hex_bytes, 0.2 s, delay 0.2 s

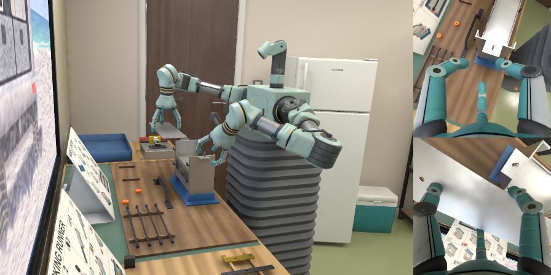R -176 343 1609, -4 100 6, 31 7 -95, 124, tips 0 -83 146, 56 28 151, -59 29 152. L 28 371 1280, -40 75 52, 46 -33 83, 56, tips 0 36 146, 31 -18 146, -31 -18 147. Base. Camera 611, 1 23 97, 100 -4 0

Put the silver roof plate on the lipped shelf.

8BA8DA82E8008008003BF8008008008008008008008008007FD7FD7FE80080080099E800800800800800800800800800800800800
